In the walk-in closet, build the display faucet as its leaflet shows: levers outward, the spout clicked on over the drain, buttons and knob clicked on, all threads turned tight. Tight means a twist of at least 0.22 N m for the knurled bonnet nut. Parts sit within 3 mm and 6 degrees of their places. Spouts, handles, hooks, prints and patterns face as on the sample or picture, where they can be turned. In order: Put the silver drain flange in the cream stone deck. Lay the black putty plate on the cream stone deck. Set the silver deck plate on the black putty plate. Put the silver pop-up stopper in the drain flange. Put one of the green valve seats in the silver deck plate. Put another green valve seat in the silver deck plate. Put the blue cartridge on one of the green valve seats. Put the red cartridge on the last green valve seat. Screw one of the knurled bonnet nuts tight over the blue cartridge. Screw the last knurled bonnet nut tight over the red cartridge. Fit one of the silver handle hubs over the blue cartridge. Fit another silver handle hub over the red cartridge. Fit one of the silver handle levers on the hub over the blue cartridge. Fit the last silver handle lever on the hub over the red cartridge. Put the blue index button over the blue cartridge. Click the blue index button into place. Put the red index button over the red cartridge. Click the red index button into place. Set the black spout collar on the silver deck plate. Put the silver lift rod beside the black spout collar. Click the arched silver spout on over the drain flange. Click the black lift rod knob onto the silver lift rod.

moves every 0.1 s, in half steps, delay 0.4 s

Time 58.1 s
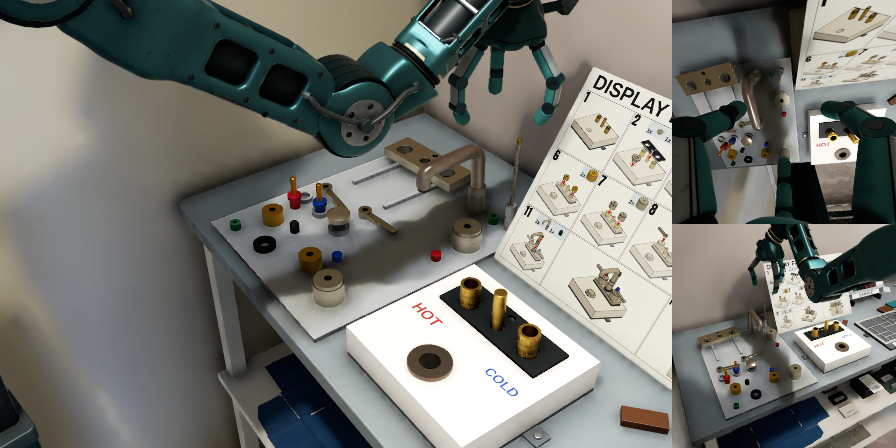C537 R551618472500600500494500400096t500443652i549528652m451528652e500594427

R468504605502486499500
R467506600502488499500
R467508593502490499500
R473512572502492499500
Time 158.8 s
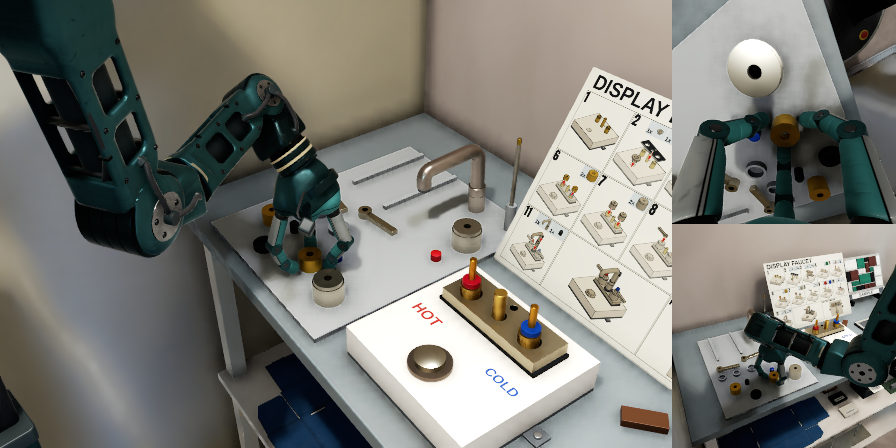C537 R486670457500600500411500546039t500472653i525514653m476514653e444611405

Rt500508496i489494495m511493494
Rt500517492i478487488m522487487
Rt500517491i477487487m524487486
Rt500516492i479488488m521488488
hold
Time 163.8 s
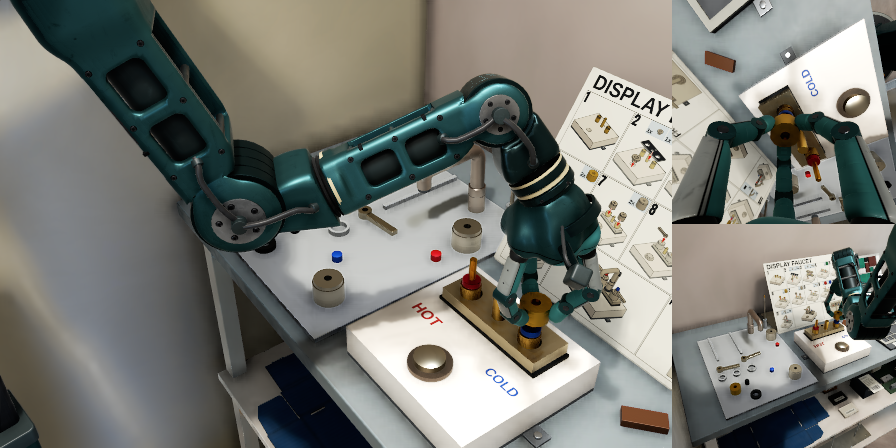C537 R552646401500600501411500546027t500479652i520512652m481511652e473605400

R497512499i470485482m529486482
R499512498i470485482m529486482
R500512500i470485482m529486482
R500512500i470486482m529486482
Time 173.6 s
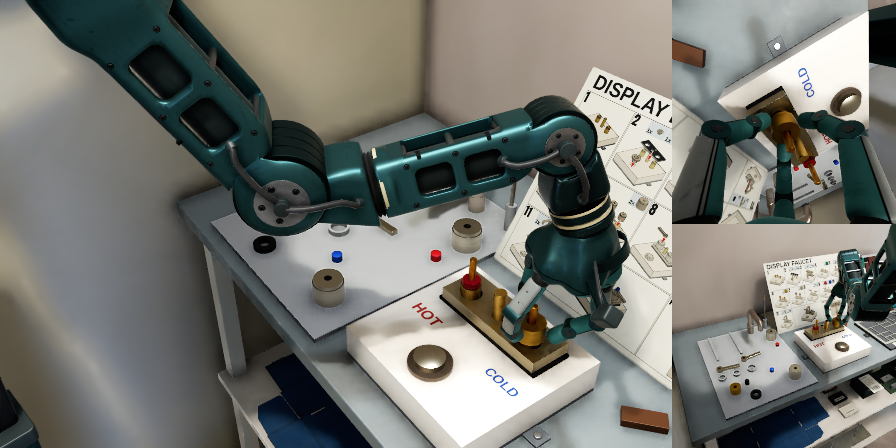C537 R552652401476597509409474532036t500473652i524514652m479512652e485599398

R498502494500626500500m517490491
R498502497498626501500i486492493
R496500498498626501500
R497500499500626500500
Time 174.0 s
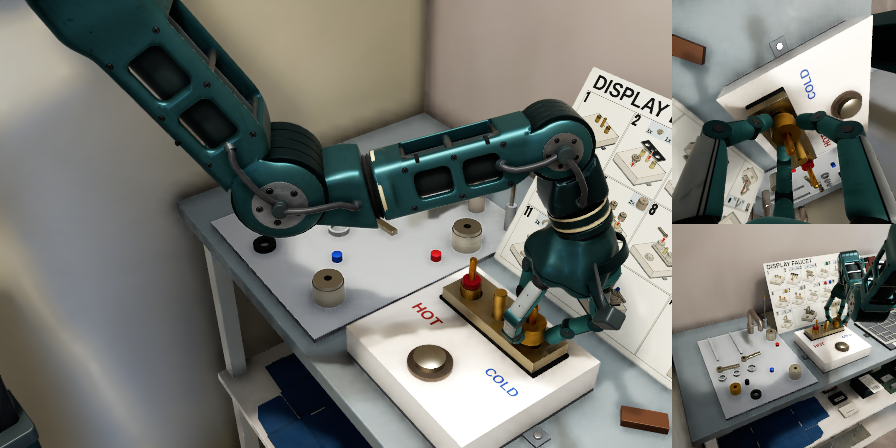C537 R552653401478597513415475546031t500476651i521512651m480511652e484600398

R497502499500616500500t500508497i489494496m513492494
R497502499500572500500t500503499i496498499m504497498
R500500500501518502500t500499500i501500500m499500500
R504498499501454502500t500499500m499501500
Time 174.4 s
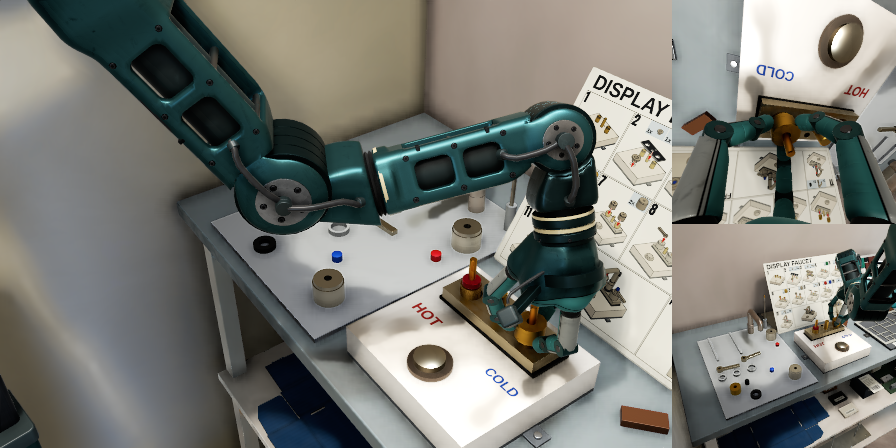C537 R552653401496597525482475595029t500477651i520512651m481511652e485599398

R506494498501406502500t500499500i501500500
R506494501500382500500
R506498501500380500500
R504502502499378498500i499499499
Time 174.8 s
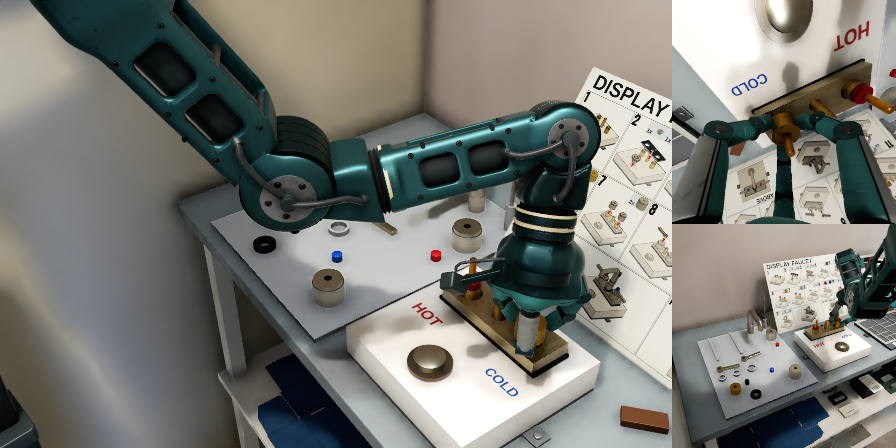C537 R551653401509597523532475592031t500476652i521512652m480512652e486598399

R504504502501378497500t500498501i499499501m502499501
R502508503502378499500i497498501m504498500
R502510503500386500500t500502499i497498499m504498498
R503510501499422498500t500508497i490494495m510494494
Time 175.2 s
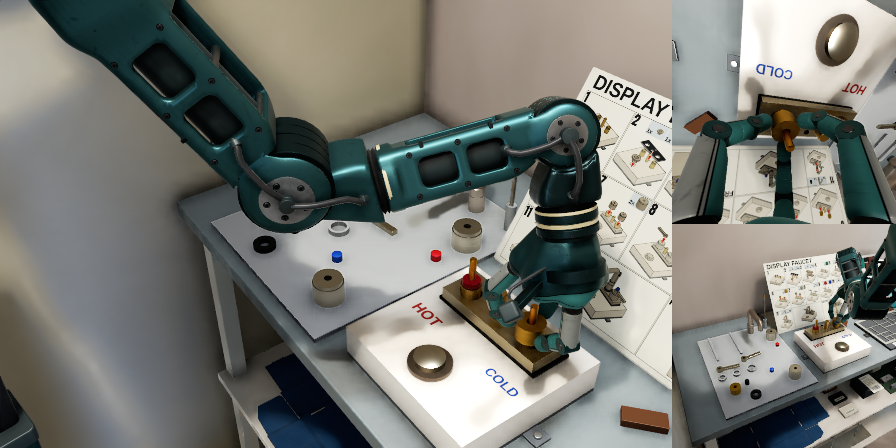C537 R552651401490597524463475589034t500475652i523513652m479512652e486599398

R502506499499472498500t500513495i484491492m516491491
R499504496500540500500t500511495i483490491m516491491
R498502494500594500500t500510496i484491492m516491492
R497502492500622500500
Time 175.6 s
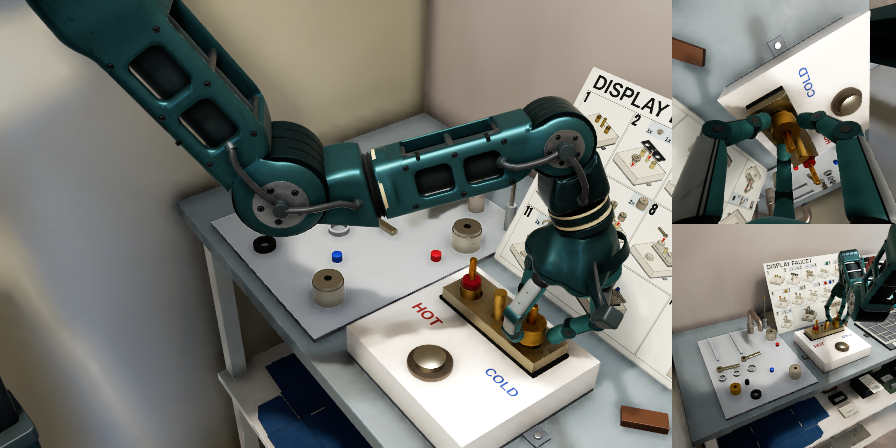C537 R552652402476597509409474532033t500474652i522513653m480512653e484599398

R496502493500626500500
R495502496500626500500
R495502496501626502500
R494502499501624502500
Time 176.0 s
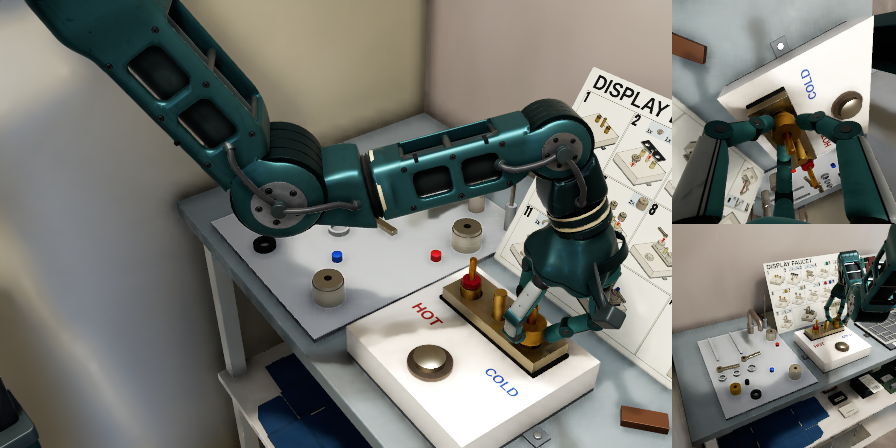C537 R552653401478597513415475546029t500478651i521512651m481511651e484600398

R496502501499618503500t500508497i488494495m512493494
R497502499498574501500t500502499i496498498m504498498
R500502500500518500500t500499500i501500500m499500500
R503498501501452502500t500499500m499501500
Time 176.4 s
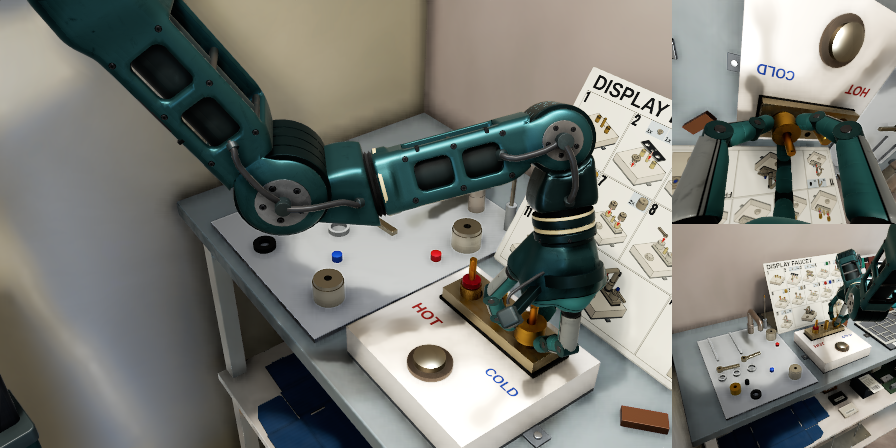C537 R552653401497597525481475595029t500478651i521512651m481511651e485599398

R506494501501406502500t500499500
R507494500500382500500
R506500501499378498500
R504502502499378498500
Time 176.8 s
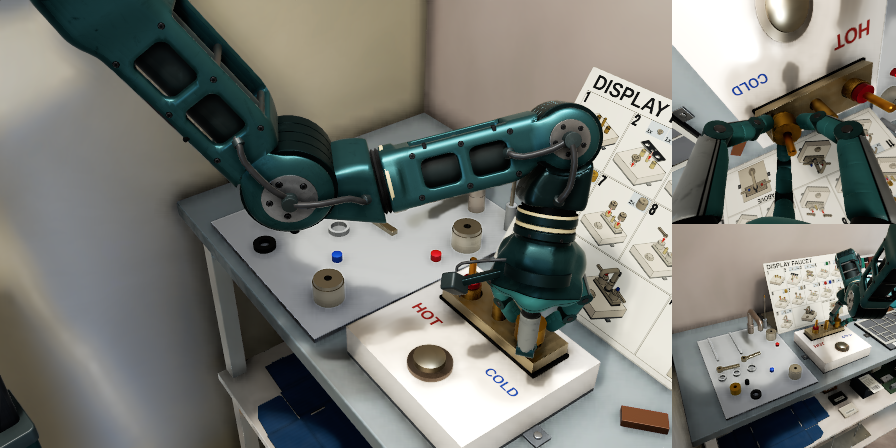C537 R552653401509597523532475591031t500477651i522513652m480512652e486598399

R502502503500380500500t500500502i501501501m501500501
R504506502500380500500t500502502m498501501
R504512502502386499500t500498500i500500501m499500500
R501510502501422497500t500504498i493496497m507496497
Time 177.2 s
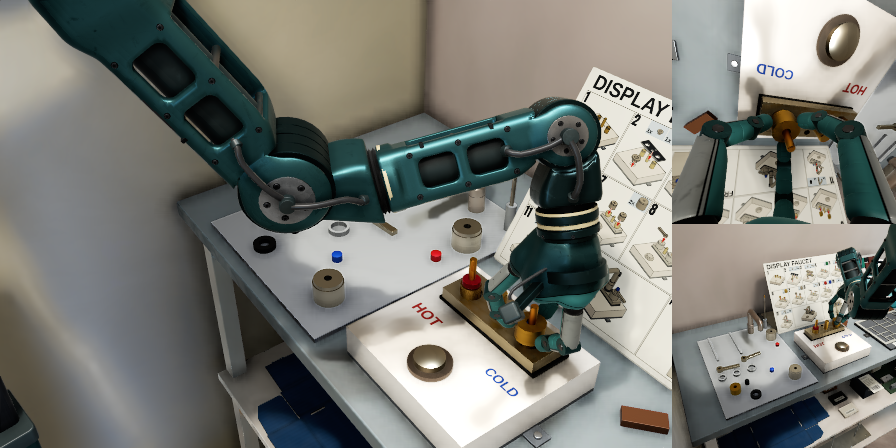C537 R552652401490597523462475589033t500476651i523513652m479512652e485599398

R499506498499472498500t500511495i484491493m516491493
R498502497500540500500t500515494i480488490m519489491
R498502494501592502500t500512495i481489491
R497502495500620500500
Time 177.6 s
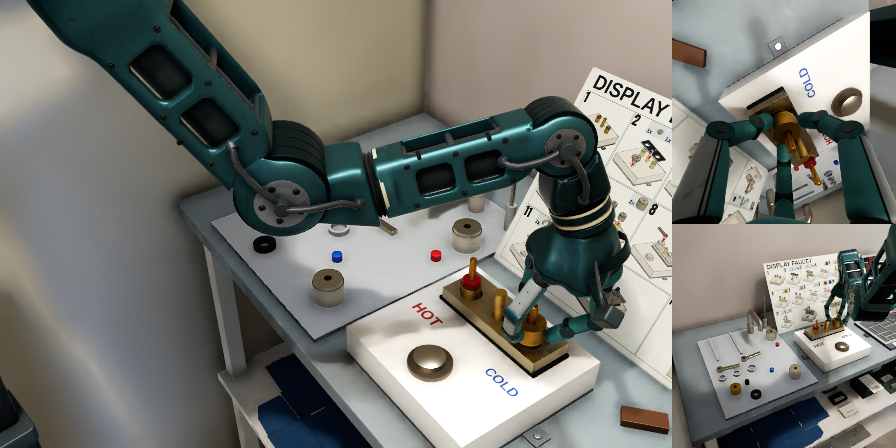C537 R552652401476597509409474532035t500476653i524514653m478513652e485599398

R495502496500626500500m518490491
R495502496500626500500
R494502499501626502500
R496502501499626503500
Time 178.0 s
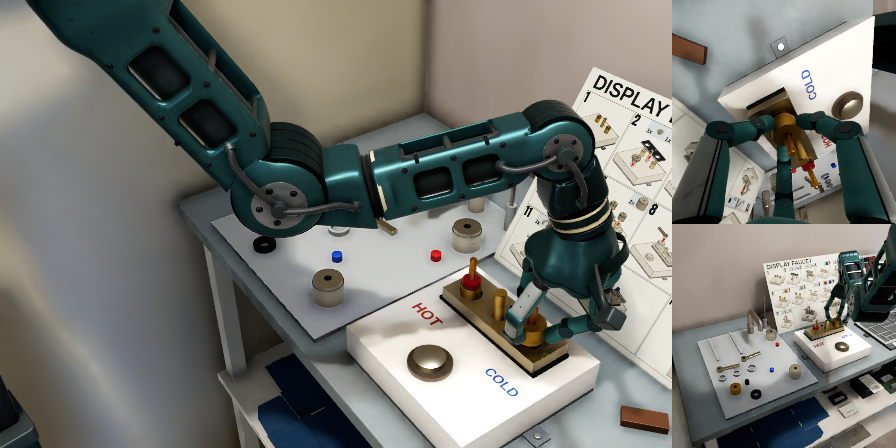C537 R552653401478597513415475546029t500479651i521512652m480511652e484600398

R497502502499618503500t500509497i486492494m514492494
R498502501498574501500t500503499i495497498m505497498
R501500502500518500500t500499500i501500500m499500500
R504498502500452500500t500499500m499501500
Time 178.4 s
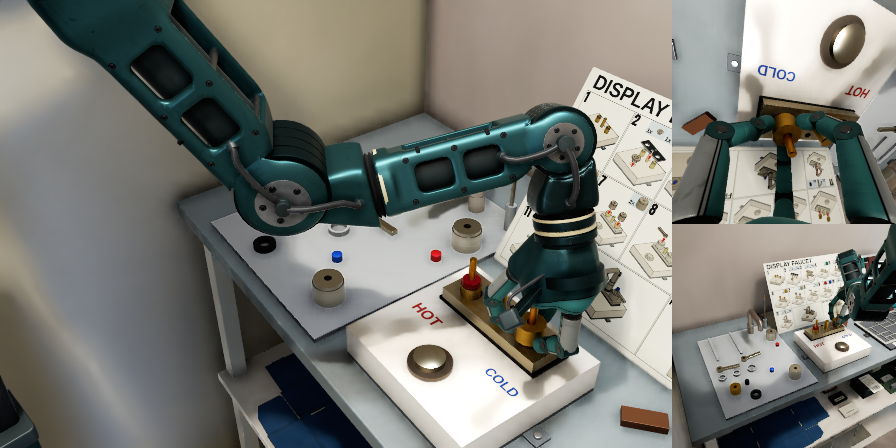C537 R552653401496597525481474595029t500479651i521512652m480511652e485599398

R506494501500406500500t500498500i501501500m499501500
R507494500500382500500
R506498501500378500500
R504502502500380500500
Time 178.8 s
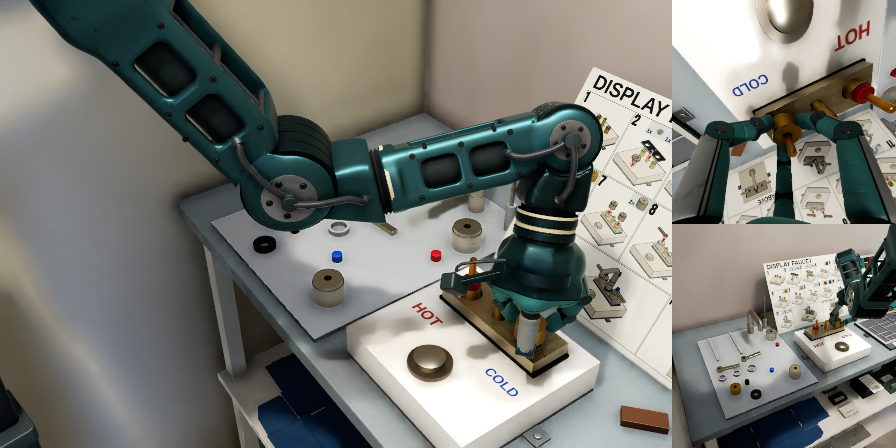C537 R551653401509597523532475591031t500478652i522513652m480512652e486598398

R504504502500378500500t500501501i498499500m502499500
R504508502500378500500t500503501i496498500m504498500
R502510503501386497500i499499500
R501510502501424497500t500505500i500500499m499500500
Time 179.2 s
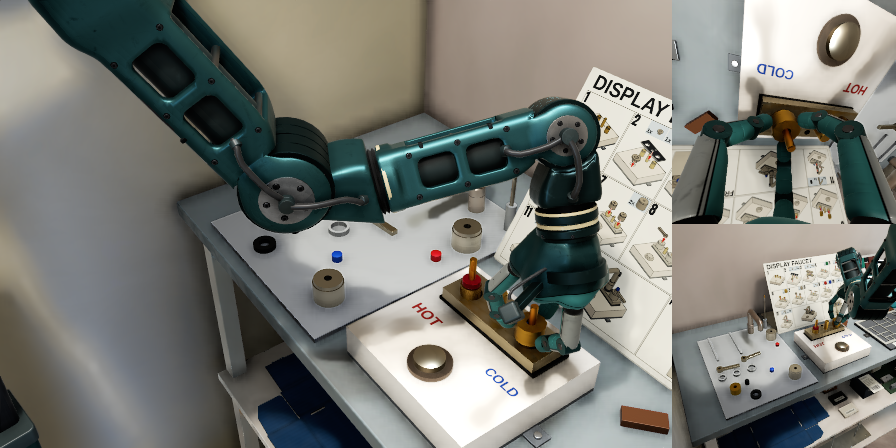C537 R552651401491597523463475589034t500475652i524514652m479512652e485599398

R499506498500472500500t500503499i495497498m504498498
R498504497501538502500t500507497i487493495m511494495
R497504495501592502500t500512494i481489492m519489491
R497504495500620500500t500513493i481489491m520489490
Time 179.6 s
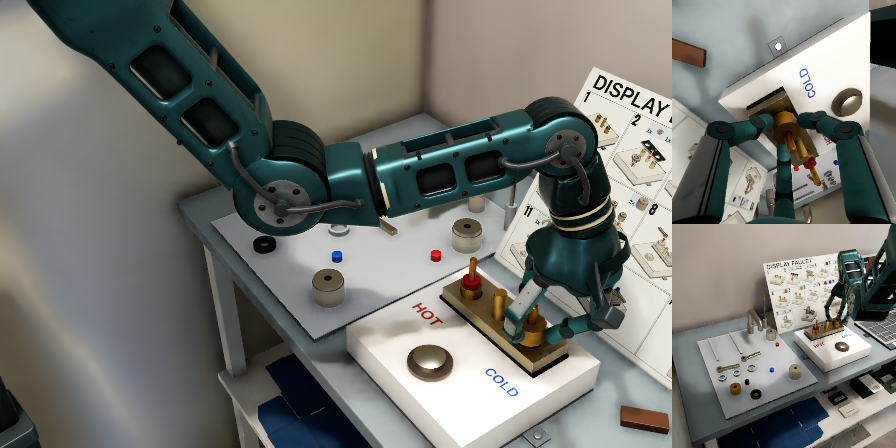C537 R552652401476597509409475532032t500477653i523513653m479512653e484599398

R495502496498626501500t500513494
R494502499498626501500i482490491
R494502499500628500500
R496502501500626500500m519490490
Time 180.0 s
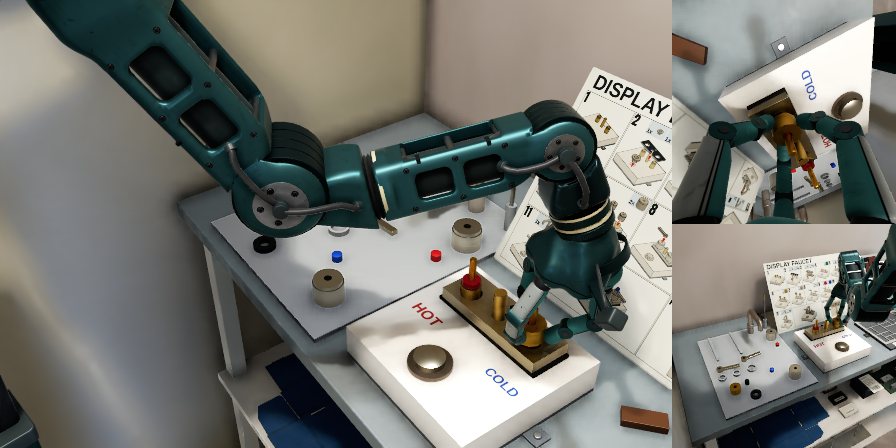C537 R552653401478597513415474546029t500479652i522513652m480512652e484600398

R497502502500618500500
R499502503498576501500
R501502502
R503502501501504502500
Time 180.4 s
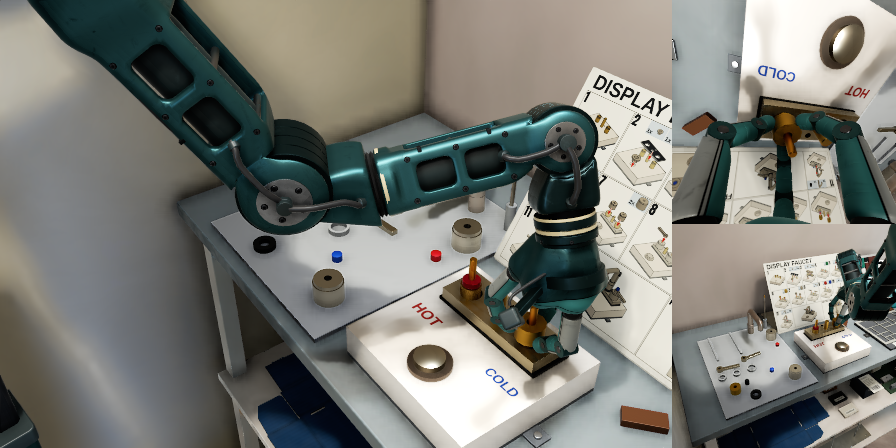C537 R552653401496597525481475595029t500479652i521512652m480511652e485599398

hold
Rt500509496i486493494m514492493
R501500502502498499500t500503499i495497498m505497498
R504500502503488501500t500499500i501500500m499500500
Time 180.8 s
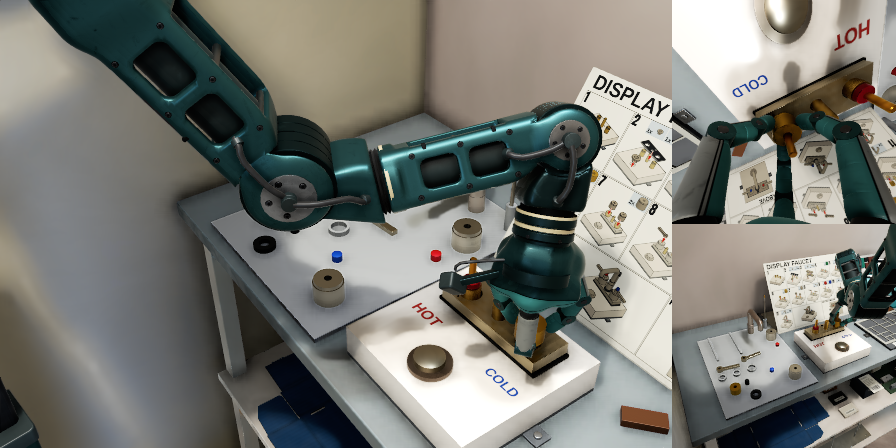C537 R551653401510597522535476590029t500479652i521512652m480511652e486598399

R504496502503448501500t500499500m499501500
R507492503500406500500t500499500i501501500m498501500
R506494501499384498500t500499500i502501500m498501500
R506500501500378500500t500499499
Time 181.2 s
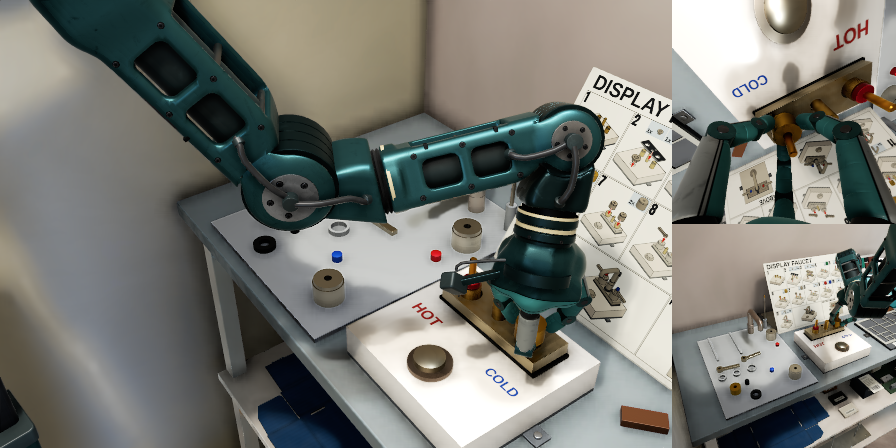C537 R551653401509597523535475590030t500479652i522513652m480512652e487598398

R504502502500378500500
R504504502500378500500t500500499i497498500m503499500
R502508503499380498500t500499501i496497500m504497500
R502512503499386498500t500498501
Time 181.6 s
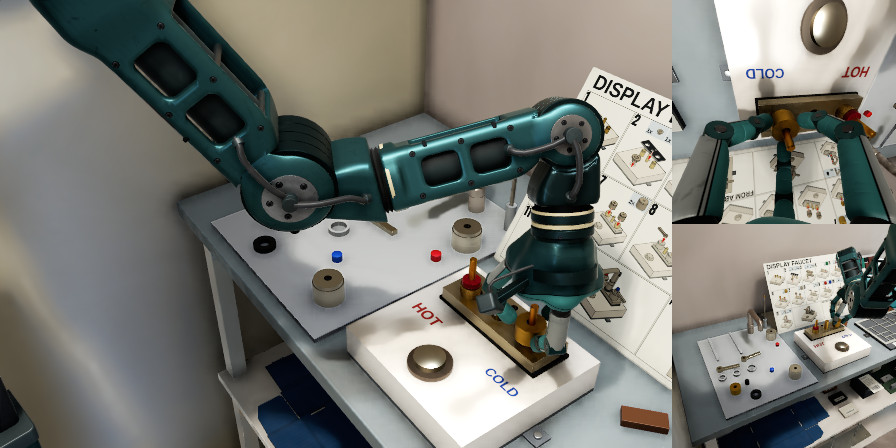C537 R552651401495597525483474595035t500476653i524514653m478513652e486598398

R501510502499422498500i499499500m501500500
R500506500500472500500t500503499i494497498m505497498
R499502496500540500500t500509496i488493494m511493494
R498502494500592500500t500514495i482490491m518490491
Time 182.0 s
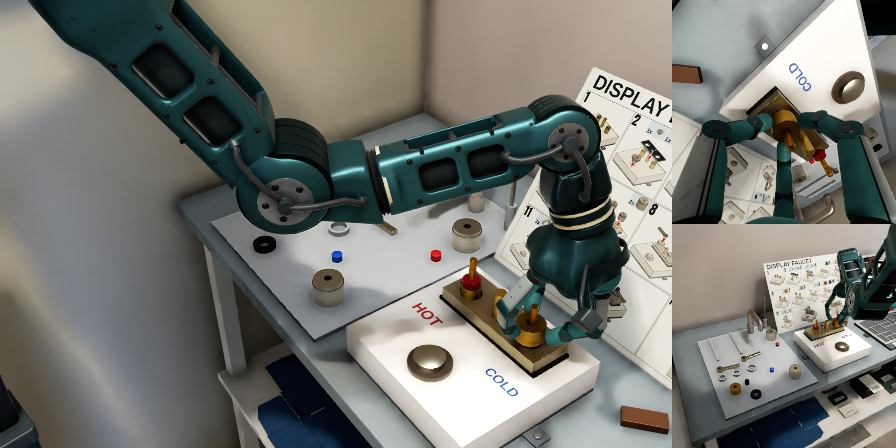C537 R552652401477597513417474550034t500475652i523513653m479512653e485599398

R498502494502620499500t500512495i483490491m518490490
R497502495500628500500t500510496
R498500497500626500500
R496500498498626501500
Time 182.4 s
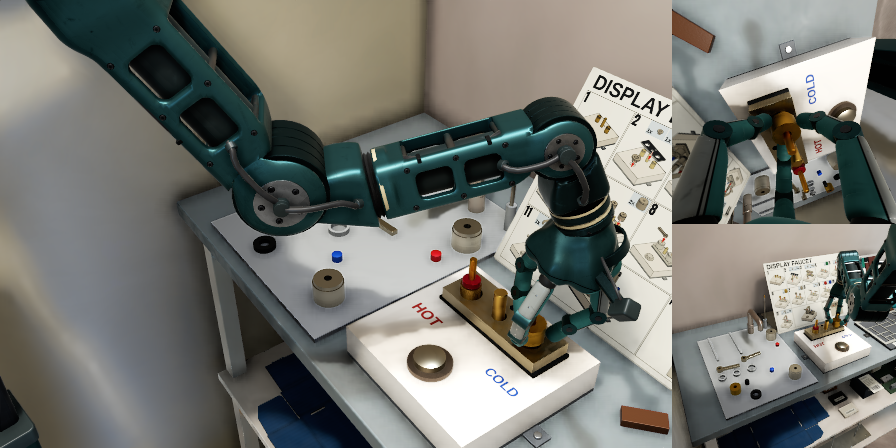C537 R552653401475597507408474529031t500476651i521512652m480512652e485599398

R497500499500626500500
R497500499500618500500t500507497i487493494m513492493
R497500499500574500500t500503499i496498498m505497498
R502500499501518502500t500499500i501500500m499500500
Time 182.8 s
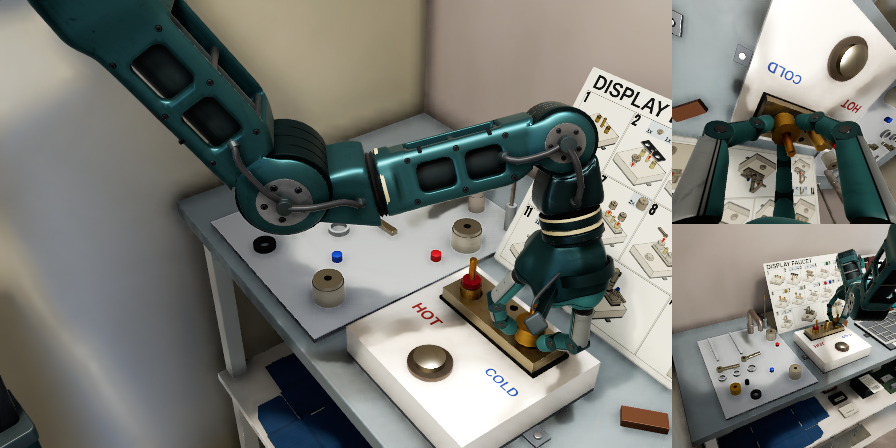C537 R552653401490597524462474589029t500478651i521512652m481511652e485599398

R504496499501452502500t500499500m499501500
R507494500501406502500t500498500i501501500m499501500
R506496501500382500500
R506500501500378500500
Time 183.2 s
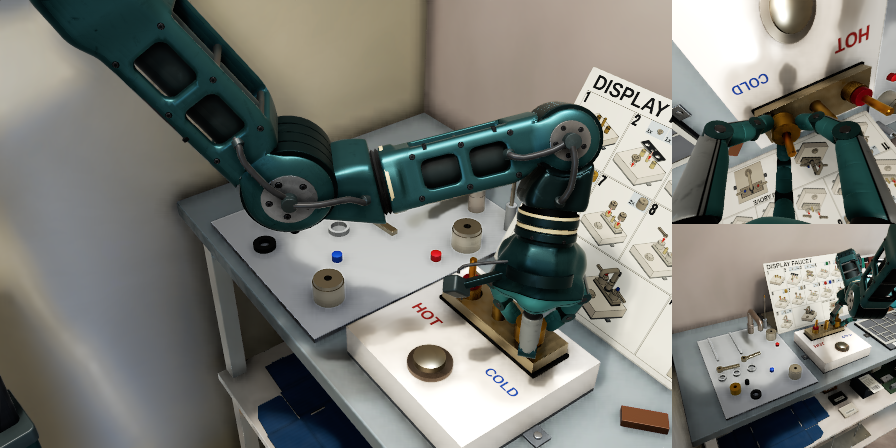C537 R551653401509597524533475591030t500478651i521512652m480511652e486598398

R504502502500378500500t500501500
R504502502500380500500t500500501i498499500m502499500
R502508503501378497500t500502501i496498500m504498500
R502512503501386497500t500503501i500500501
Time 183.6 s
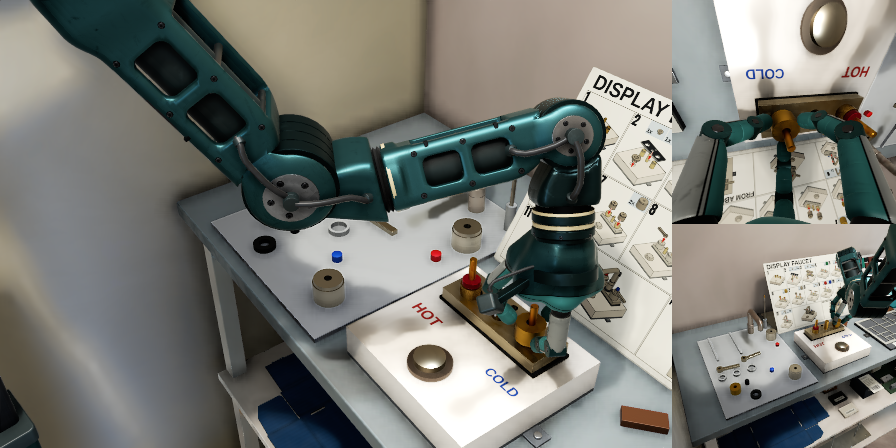C537 R552651401495597525483474595035t500475651i524514652m479512652e487598398

R501510502499422498500t500504501i501500500m500500499
R501506497500472500500t500502500m500500499
R497504495501540502500t500504498i490494496m509495496
R496504493501592502500t500508495i484491493m516491493
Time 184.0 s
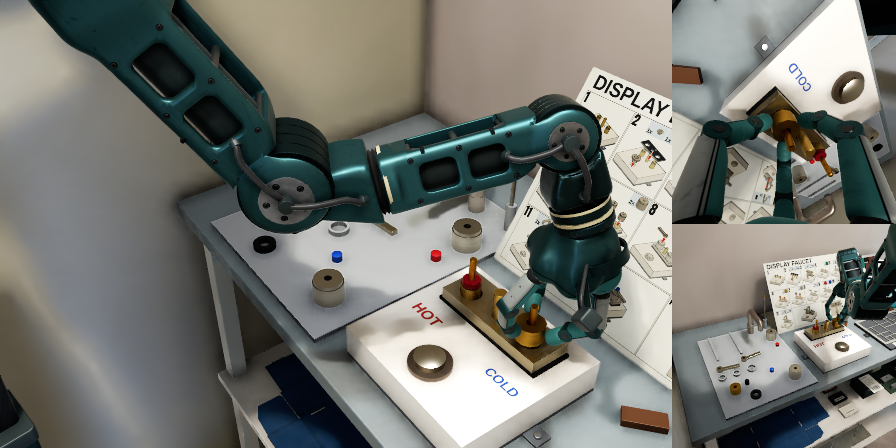C537 R552652401477597513417474550033t500475652i523513653m479512653e485599398

R497502495500620500500t500512494i481489491m521488490
R495502496500626500500t500513494
R496502498500626500500
R496502498498626501500
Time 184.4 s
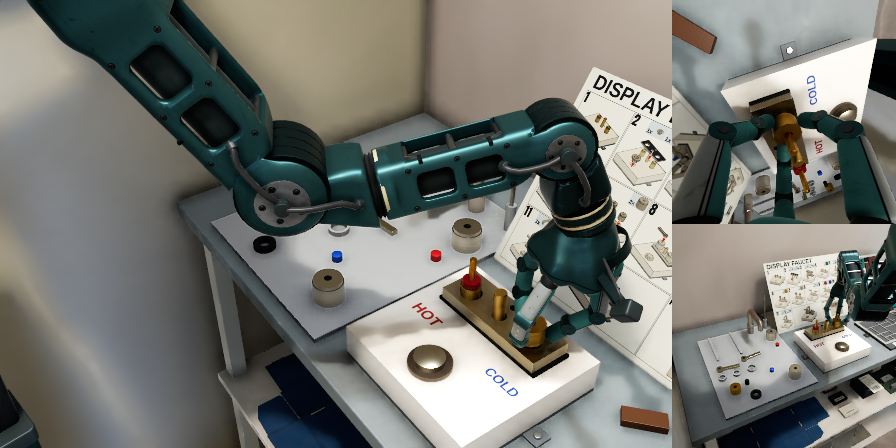C537 R552653401475597508408474529032t500478653i523513653m479512652e485599398

R496502501498626501500
R497502502498618501500t500509496i487493494m515492493
R498502501500572500500t500503499i495497498m505497498
R501500502500516500500t500499500i501500500m499500500
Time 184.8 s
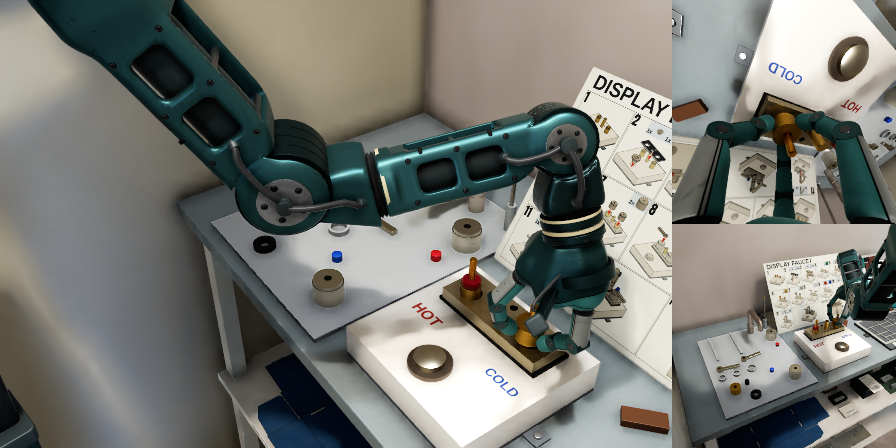C537 R552653401490596524462474589029t500479652i521512652m480511652e485599398

R506498501501454502500t500499500m499501500
R507494500501408502500t500498500i501501500m499501500
R507494500500382500500i502501500m498501500
R506498501499378498500
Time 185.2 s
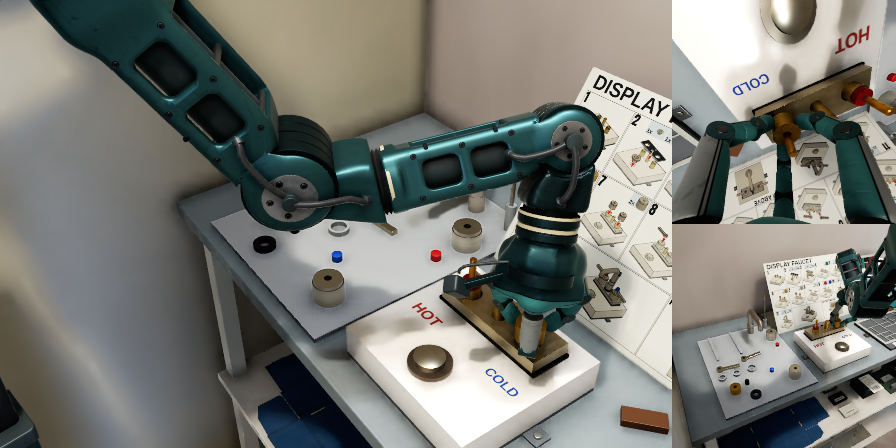C537 R551653401509597524533475591030t500478652i522512652m480511652e487598398

R504502502500378500500
R502504503500378500500t500502501i497499500m503498500
R502508503500378500500t500504501i496498500m505497500
R502512503501386497500t500504500i496498500
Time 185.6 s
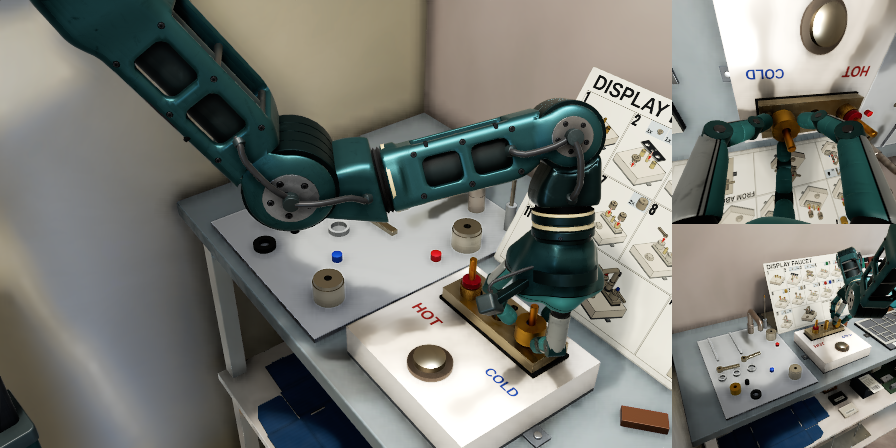C537 R552652401495597525484474595035t500476652i524514653m478513653e486598398

R501510502501422497500t500502499i498499499m502499499
R499506498500472500500t500506497i492495496m509495495
R498504497500540500500t500510495i485491493m516491492
R498504494500592500500t500511495i484491493m517491492
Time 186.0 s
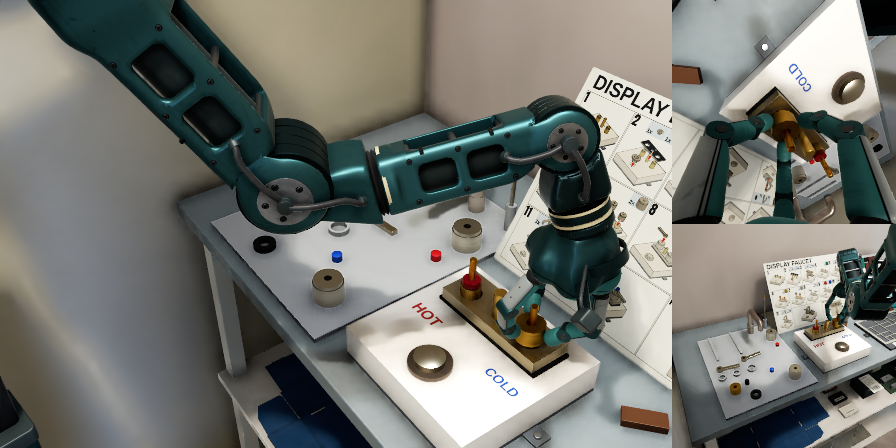C537 R552652401477597513417474550033t500477653i523513653m479512653e485599398

R496502493500620500500t500509497i488493495m514492494
R495502496501626502500t500509496i487493494m514492493
R495502496501626502500t500510496i485492493m516491492
R494502499500626500500t500512495i484491492m518490491
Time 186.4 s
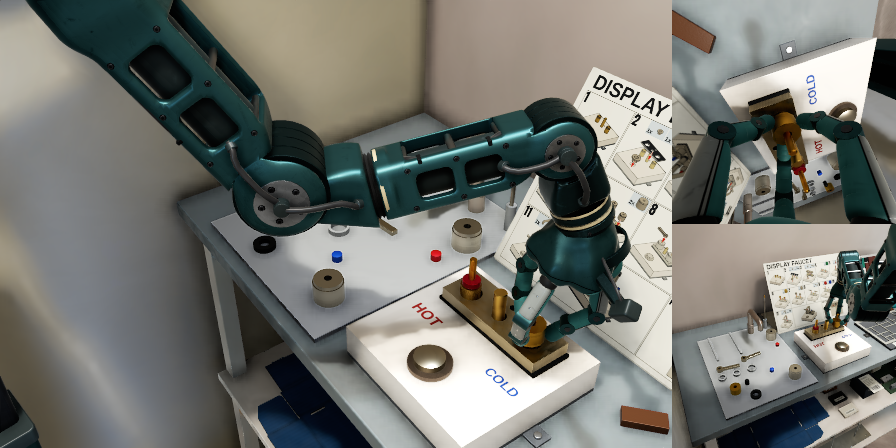C537 R552653401476597507408474529030t500479652i522513652m480512652e485599398

R496502501498626501500i483491492m519490490
R497502502498616501500t500509496i487493494m514492493
R498502501501574502500t500503499i495498498m505497498
R501502502501518502500t500499500i501500500m499500500
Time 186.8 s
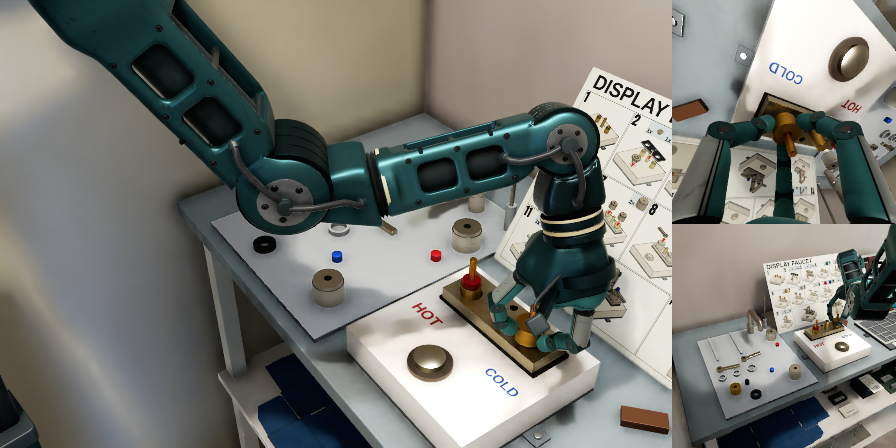C537 R552653401490596524462474589029t500479652i521512652m480512652e485599398

R506498501501454502500t500499500i501501500m499501500
R507494503500406500500t500498500i501501500m498501500
R508494502502382499500t500498500i502501500m498501500
R506500501500378500500
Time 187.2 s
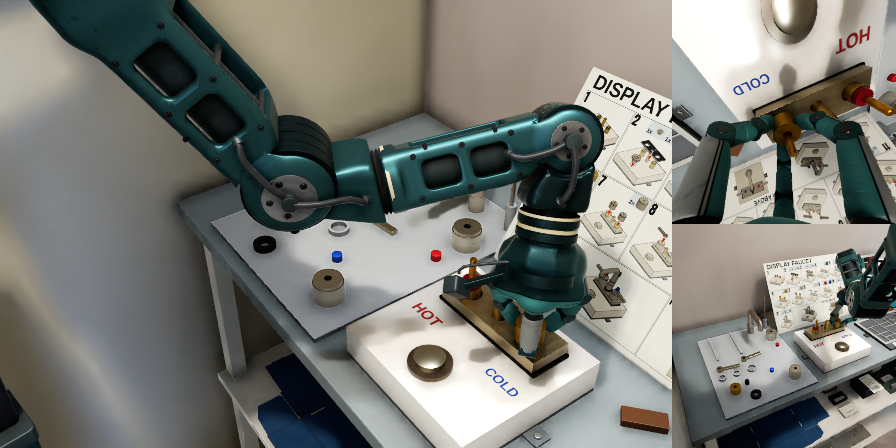C537 R551653401509597524533475591030t500479652i522513652m480512652e487598398

R503502501499378498500
R502504503499378498500t500502500i498499500m503498500
R502508503500380500500t500504500i496498500m505497500
R502510503500386500500t500504500
